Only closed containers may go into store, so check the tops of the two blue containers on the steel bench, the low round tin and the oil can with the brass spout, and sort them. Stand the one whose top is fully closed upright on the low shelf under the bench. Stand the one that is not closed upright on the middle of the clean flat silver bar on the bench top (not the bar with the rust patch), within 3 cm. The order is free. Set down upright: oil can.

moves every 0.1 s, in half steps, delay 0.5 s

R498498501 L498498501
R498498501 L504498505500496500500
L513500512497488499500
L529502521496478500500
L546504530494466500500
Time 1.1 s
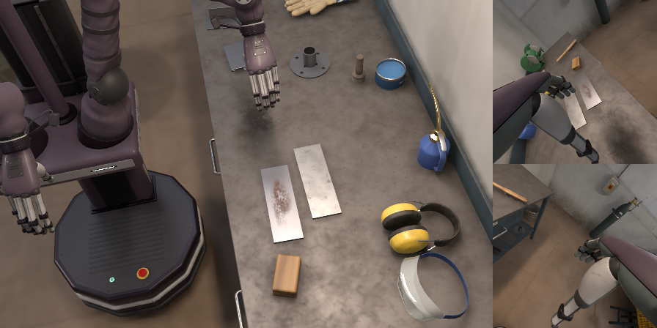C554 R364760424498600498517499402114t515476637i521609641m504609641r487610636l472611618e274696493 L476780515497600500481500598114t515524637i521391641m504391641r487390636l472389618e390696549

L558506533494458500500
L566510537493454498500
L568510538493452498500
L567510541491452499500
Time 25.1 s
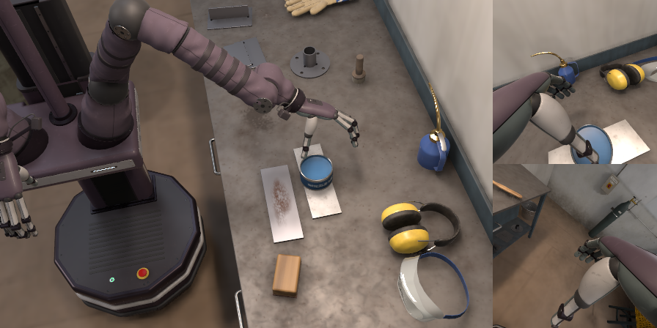C554 R353760422498600498517499402114t515476637i521609641m504609641r487610636l472611618e267696495 L525804482522588457404512477114t515525637i521390641m504390641r487390636l472391619e413707508

R463498497 L565510524476460481500e538550455
R464498495 L564510522476460481500
R464498497 L562514521476460481500
R463500497 L561516519476462481500
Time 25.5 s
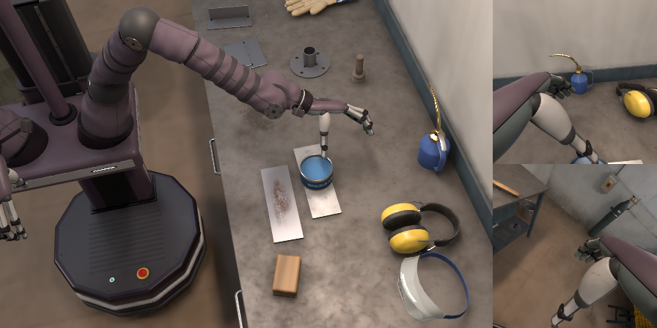C554 R348760421498600498517498402114t515476637i521609641m504609641r487610636l472611618e263696497 L537805485540578452413517454114t515525637i521390641m504390641r487390636l472391619e419712503

R463500497 L562520521475462480500
R462498495 L562522521475462480500
R464498497 L562526521475460480500
R464498497 L563528519476462481500
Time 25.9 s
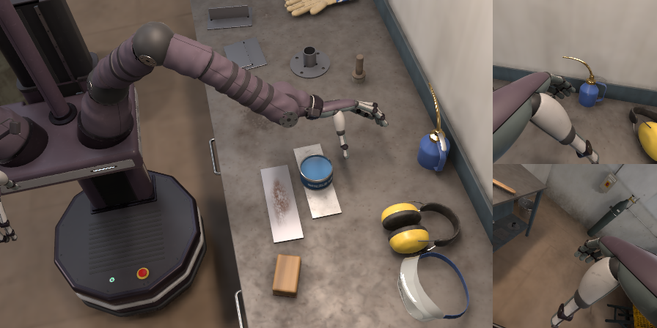C554 R343760420498600498517499402114t515476637i521609641m504609641r487610636l472611618e260696498 L547806489556567452425517436114t515525637i521390641m504390641r487390636l472391619e424718498

R464500497 L558532516476462483500
R464500495 L553534516479466484500
R464498497 L541530512482472486500
R469498497 L530524512486480491500
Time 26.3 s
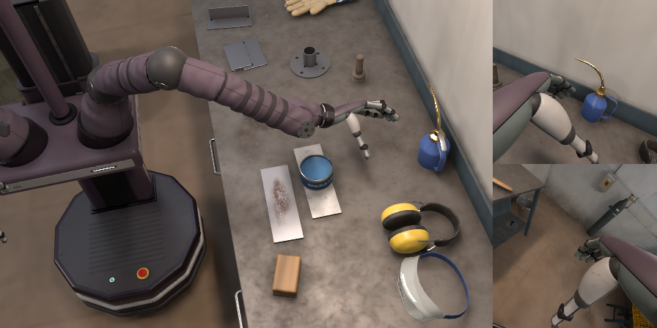C554 R337760419498600498517498402114t515476637i521609641m504609641r487610636l472611618e255696501 L560809493575552459445514418114t515525637i521390641m504390641r487390636l472391619e431733488

R478498498 L517512506491488493500
hold
hold
hold
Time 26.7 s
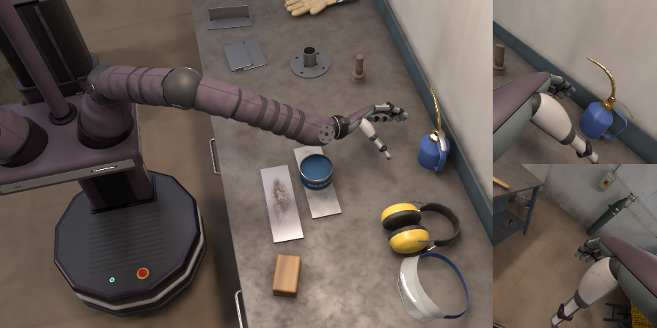C554 R332760418498600498517499402114t515476637i521609641m504609641r487610636l472611618e253697502 L569814496585541468461508408114t515525637i521390641m504390641r487390636l472391619e437743485

hold
hold
R497498503
R495498504
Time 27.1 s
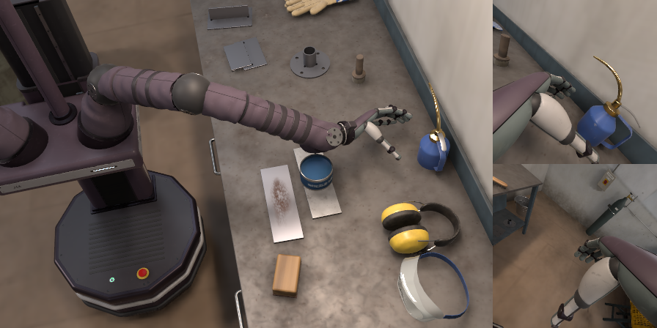C554 R329760417498600498517499402114t515476637i521609641m504609641r487610636l472611618e251697503 L572816497589536472468505405114t515525637i521390641m504390641r487390636l472391619e440749486

hold
hold
hold
L515504494
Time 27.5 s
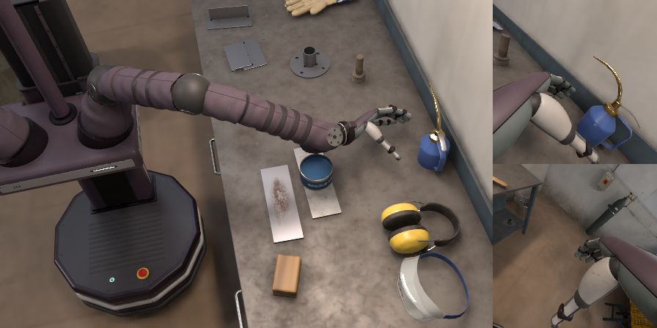C554 R329760417498600498517499402114t515476637i521609641m504609641r487610636l472611618e251697503 L572816497589536472468505405114t515525637i521390641m504390641r487390636l472391619e441749486

L534512487500502500500
L558520478
L571526473500504500500
L575524471
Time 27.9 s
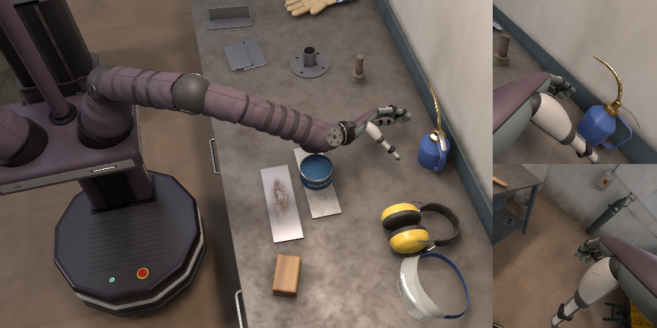C554 R329760418498600498517499402114t515476637i521609641m504609641r487610636l472611618e251697503 L572816497589536472468505405114t515525637i521390641m504390641r487390636l472391619e441749486

L569522473500504500500
L559514480
R496498501 L547506484
L529500491
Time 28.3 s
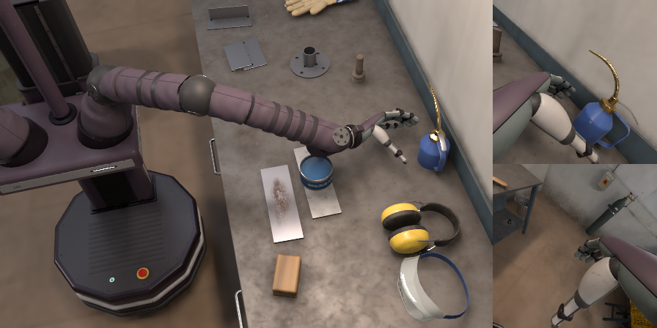C554 R329760418498600498517499402114t515476637i521609641m504609641r487610636l472611618e251697503 L580819494589537471467505406114t515525637i521390641m504390641r487390636l472391619e446756490

hold
hold
hold
hold
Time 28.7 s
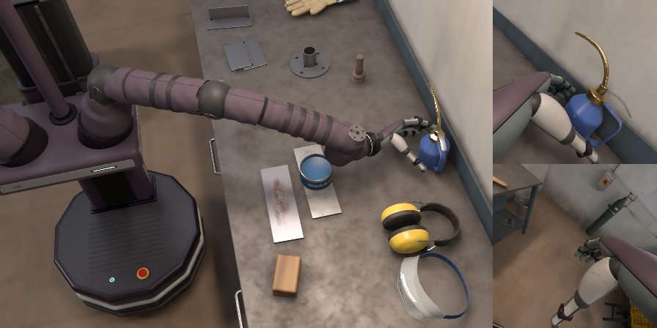C554 R329760418498600498517499402114t515476637i521609641m504609641r487610636l472611618e251697504 L590823490588537470466505406114t515525637i521390641m504390641r487390636l472391619e451766496

Lt500495502i500505500m500505500r500505500l500504502
Ll500505502
Lm500505500r500505500l500505501
Lt500495501i500504500m500505500r500505500l500503499
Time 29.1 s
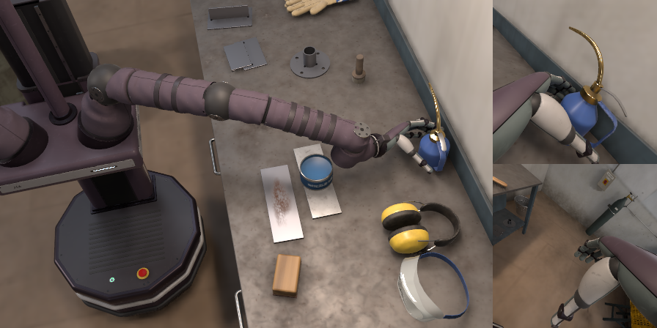C554 R328759418498600498517499402114t515476637i521609641m504609641r487610636l472611618e251697504 L593823489588537470466505406114t515525637i521390641m504390641r487390636l472391619e454772500

Li500504500m500505500r500505500
Lt500494501i500504500m500505500r500505500
Lt500495500i500504500m500505500r500505500l500502499
Lt500495500i500504500m500505500r500505500l500505500
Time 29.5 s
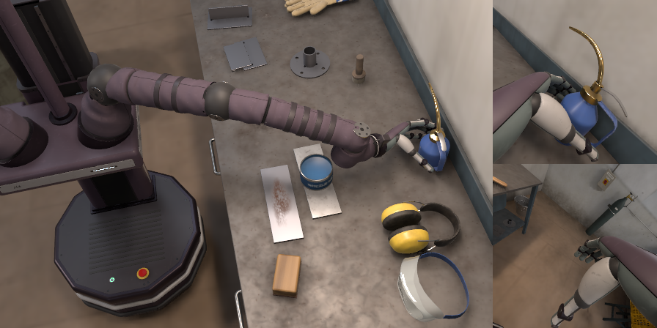C554 R329759418498600498517499402114t515476637i521609641m504609641r487610636l472611618e251697503 L593823489588537470466505406111t515521639i521395641m504395641r487394636l473399623e454772500

Li500504500m500505500r500505500l500505500
Lt500496500i500504500m500505500r500505500l500504500
Lt500496500i500505500m500505500r500505500l500504500
Lt500496500i500505500m500505500r500505500l500505500
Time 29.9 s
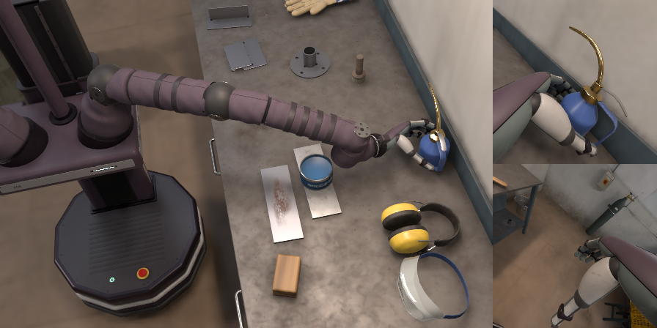C554 R329759418498600498517499402114t515476637i521609641m504609641r487610636l472611618e251697503 L593823489588537470466505406100t515515640i521399641m504401641r487400636l472399621e454772500

Lt500496500i500505500m500505500r500505500l500504500
Lt500496500i500505500m500501500r500505500l500504500
Lt500496500i500505500r500505500l500505500
Lt500496500i500505500m500499500r500505500
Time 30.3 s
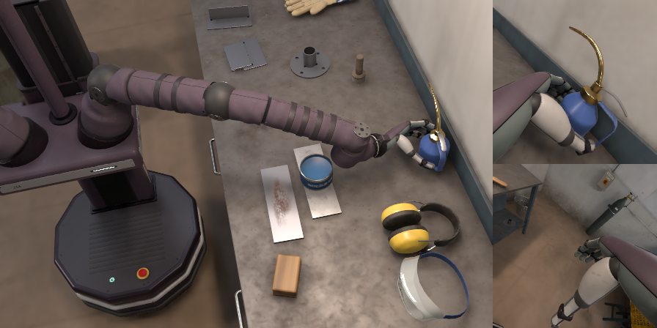C554 R329759418498600498517499402114t515476637i521609641m504609641r487610636l472611618e251697503 L593823489588537470466505406089t515510640i521404641m504407641r487406636l473405621e454772500

Lt500496500i500499500r500505500l500505500
Lt500496500r500505500l500505500
Lt499500500i500501500r501500500l500499500
Lt500488500i500509499m500504499r500502500
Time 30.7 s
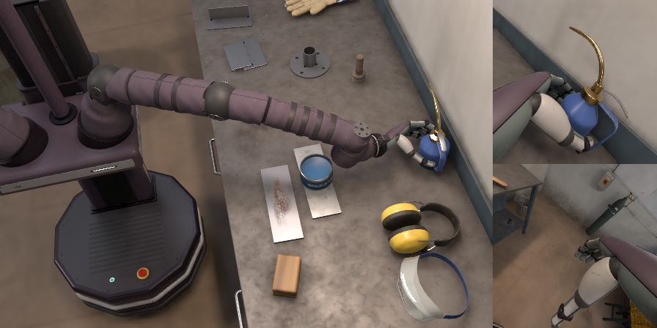C554 R329759418498600498517499402114t515476637i521609641m504609641r487610636l472611618e251697503 L593823489588537470466505406079t515504640i521411641m504410641r487413636l473412621e454772500

Lt501474499i500516498m500508499r500504499l500497500
Lt502465497i499519498m500510499r500505499
Li499519498r501506499
Lt501466496i499521497m500509499l500503500
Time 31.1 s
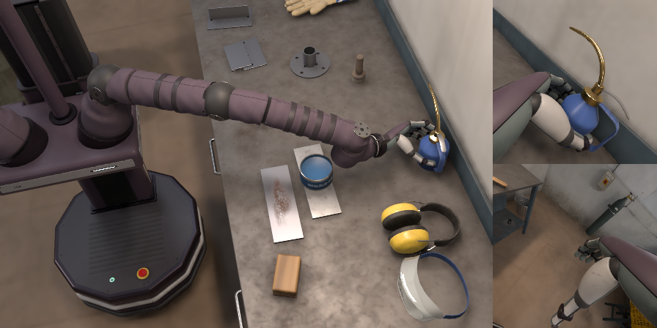C554 R329759418498600498517499402114t515476637i521609641m504609641r487610636l472611618e251697503 L593823489588537470466505406076t515501640i521410641m504410641r487416636l473417621e454772500

R497498503
hold
hold
L498496505
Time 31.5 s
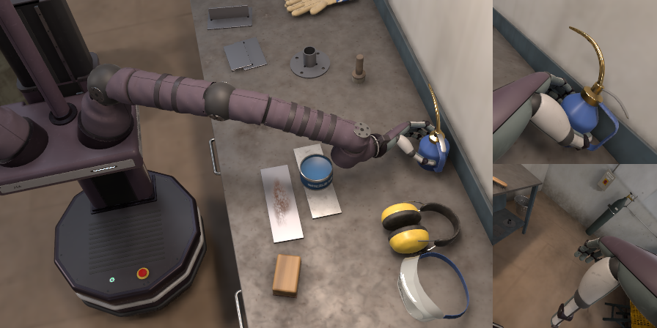C554 R329759418498600498517499402114t515476637i521609641m504609641r487610636l472611618e251697503 L593823489588537470466505406070t516498640i521414641m504413640r487415636l473414621e454772500

hold
hold
hold
hold
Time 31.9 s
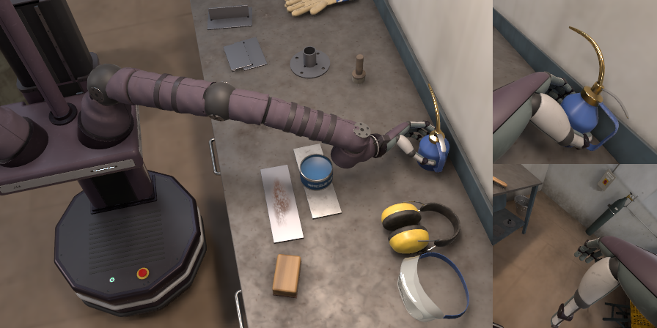C554 R328759418498600498517499402114t515476637i521609641m504609641r487610636l472611618e251697504 L593823489588537470466505406069t516498640i521414641m504414640r488415636l473417621e454772500

L498486501
L498476501
L494458502
L493444503
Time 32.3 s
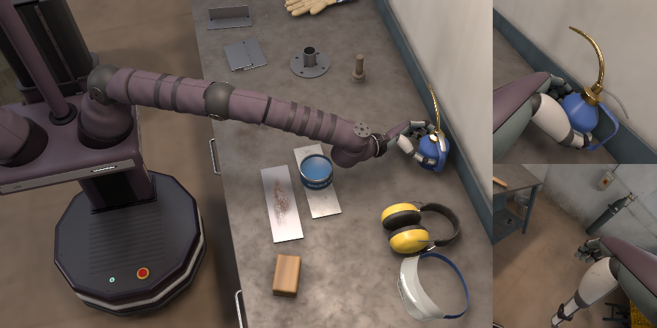C554 R329759418498600498517499402114t515476637i521609641m504609641r487610636l472611618e251697504 L593823489588537470466505406069t516498640i521414641m504414640r487415636l473417621e454772500

L491440504
L491448505
L494464502
hold
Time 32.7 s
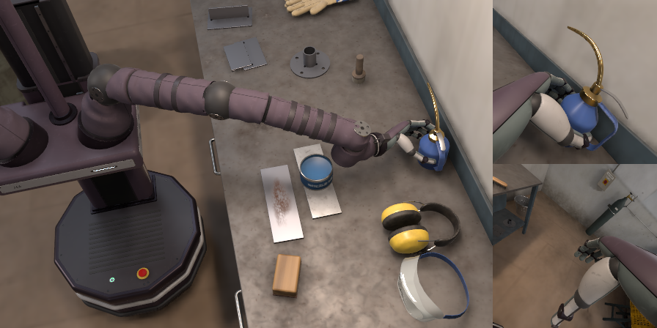C554 R329759418498600498517499402114t515476637i521609641m504609641r487610636l472611618e251697504 L593822489588537470466505406069t515498640i521414641m503413640r487415636l473417621e454771500

hold
L497494503
hold
hold
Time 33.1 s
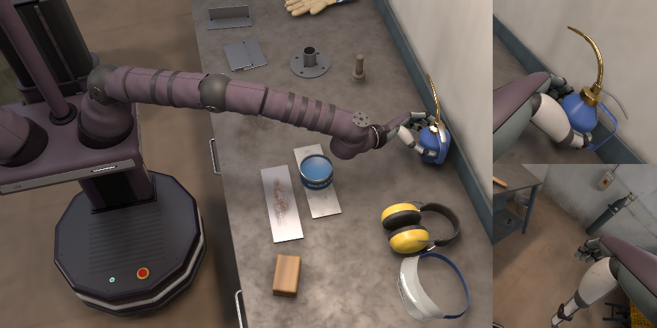C554 R328759418498600498517499402114t515476637i521609641m504609641r487610636l472611618e251697504 L592813490588537470466505406069t515498640i521414641m503413640r487415636l473417621e453764500

L480480497
L462464489500498500500
L433442481500496500500t500466495m501510498e451414457
L408430473500494500500
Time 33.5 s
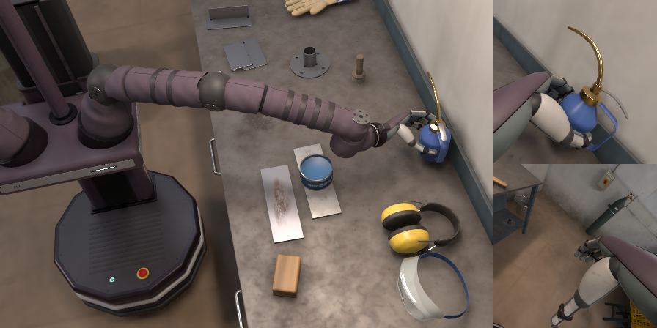C554 R329759418498600498517499402114t515476637i521609641m504609641r487610636l472611618e251697504 L592812489588537470466505406069t515498640i521414641m503413640r487415636l473417621e452762500

L384430465500492500500
L368440458498490501500
L361460455500490500500
L359478458500492500500
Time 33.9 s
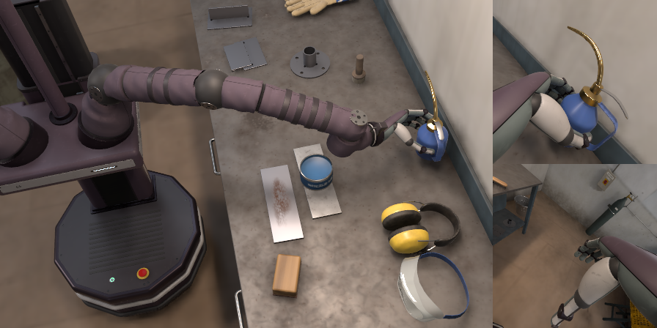C554 R329759418498600498517499402114t515476637i521609641m504609641r487610636l472611618e251697504 L587808488588537470466505406069t515498640i521414641m504413640r487415636l473417621e449755497

L356490461500492500500
L355496462500492500500t503466496e422436476
L352498460500492500500
L353498458500492500500
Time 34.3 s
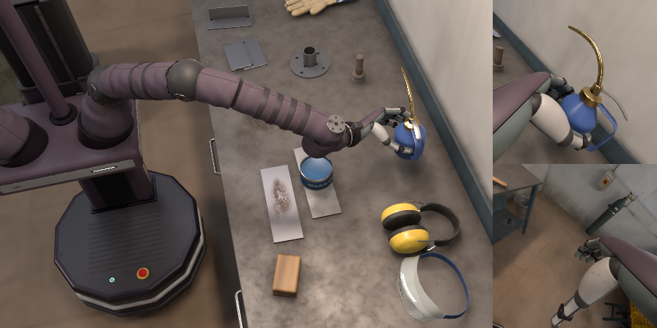C554 R328759418498600498517499402114t515476637i521609641m504609641r487610636l472611618e251698504 L571799483589537473470504405069t514498640i521414640m504414640r487415636l473417621e439741490

L351498459500492500500
L351496457500490500500
L352496454502492499500
L354496453502492499500
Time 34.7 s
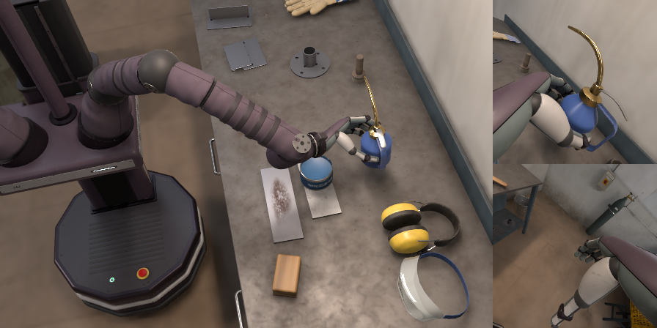C554 R329759418498600498517499402114t515476637i521609641m504609641r487610636l472611618e251697504 L548798476590537477474504404069t514498640i521414640m504414640r487415636l473417621e426728486

L352498456502492499500
L351498459500492500500e443478490
L351498459500492500500
L353498458500492500500
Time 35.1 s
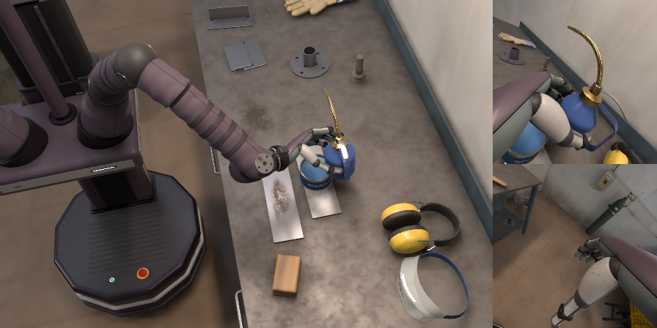C554 R328759418498600498517499402114t515476637i521609641m504609641r487610636l472611618e251697504 L522798468591537482479504402069t514498640i521414640m504414640r487415636l473417621e412718485

L355498457500490500500
L354498455500490500500
L352500454500492500500t504466495
L350502455502492499500
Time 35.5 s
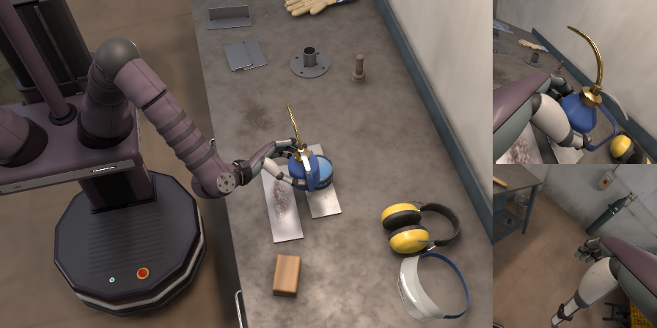C554 R328759418498600498517499402114t515476637i521609641m504609641r487610636l472611618e251697504 L498798461592537486483504402069t514498640i521415640m504414640r487415636l473417621e403714484

L351502457502492499500
L351502457500492500500
L351500457500492500500
L351502457500492500500
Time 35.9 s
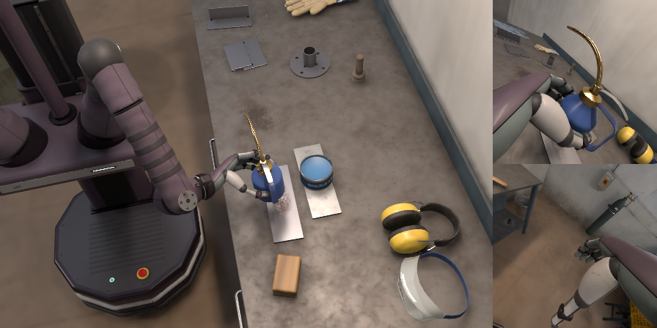C554 R328759418498600498517499402114t515476637i521609641m504609641r487610636l472611618e251697504 L475798454593537490488504401069t514498640i521415640m504414640r487415636l473417621e395712482

L353516458500492500500e432526457
L360536459500492500500
L387572468
L421602479501496502500t501467496i499521497
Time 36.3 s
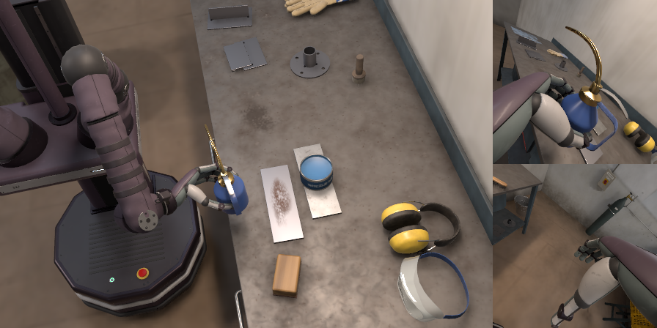C554 R328759418498600498517499402114t515476637i521609641m504609641r487610636l472611618e251697504 L454798448593536494491504400068t516497640i521414640m504414640r487415636l473417621e389713478

L455624489
L478628498
L490610502
L497582503500500500500
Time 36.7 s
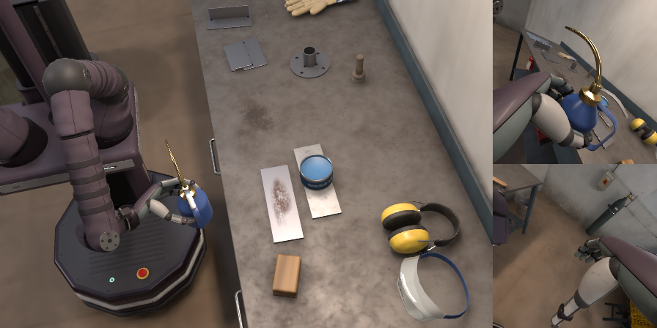C554 R328759418498600498517499402114t515476637i521609641m504609641r487610636l472611618e251697504 L429803441593536498496504400068t516497640i521414640m504414640r487415636l473417621e376718470

L499548503
L499522503
hold
hold
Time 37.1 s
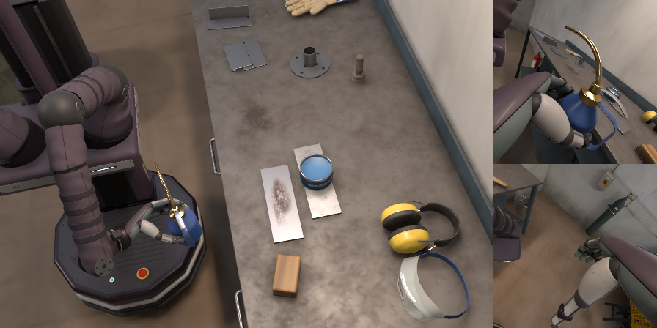C554 R328759418498600498517499402114t515476637i521609641m504609641r487610636l472611618e251697504 L424821439593536499497504400068t516498640i521415640m504414640r487415636l473417621e373728461

hold
hold
hold
L501498502
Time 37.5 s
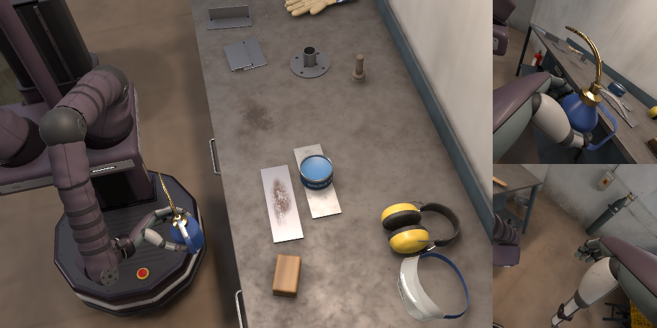C554 R328759418498600498517499402114t515476637i521609641m504609641r487610636l472611618e251697504 L424829439593536499497505400068t516498640i521415640m504414640r487415636l473417621e372736456

L503500501
hold
L503498501
Lt500467495r501506500
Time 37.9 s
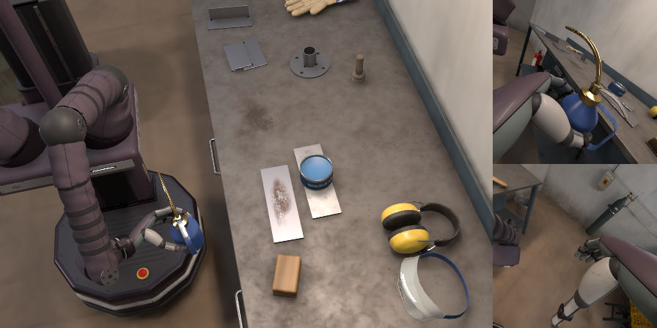C554 R328759418498600498517499402114t515476637i521609641m504609641r487610636l472611618e251697504 L423829439593536499497504400068t516498640i521415640m504414640r487415636l473417621e372736456

hold
hold
hold
R499504503 L499502503
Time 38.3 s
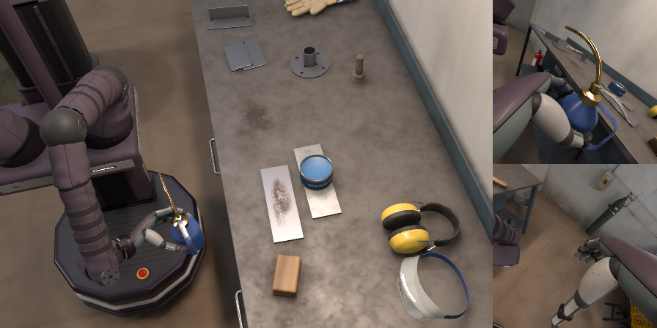C554 R328759418498600498517499402114t515476637i521609641m504609641r487610636l472611618e251697504 L424830439593536499497505400068t516498640i521415640m504414640r487415636l473417621e372737456

R499512503e502514499 L499512503e494514500
R499526503e502528499 L499526503e494528500
R501538502e502544499 L498538501e496542501
R501550502e501552497 L498548501e500552500
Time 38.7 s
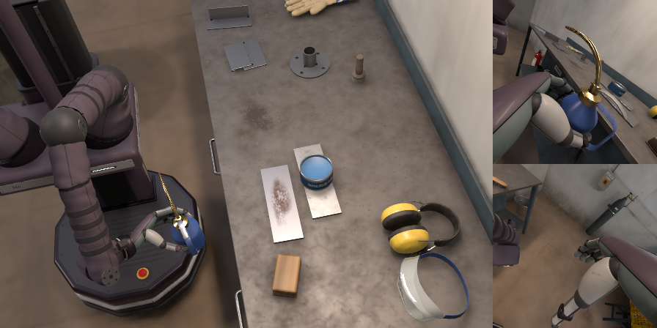C554 R328759418498600498517499402114t515476637i521609641m504609641r487610636l472611618e251697504 L424830439593536499497504400068t514497640i521415640m504414640r488415636l473417621e372737456

R501560502e501556497 L501560502e499560498
R501566502e501556497 L501564502e500564496
R499562503e501556497 L501562502t502467495e499562496
R499558503e502556499 L499556503e499558498
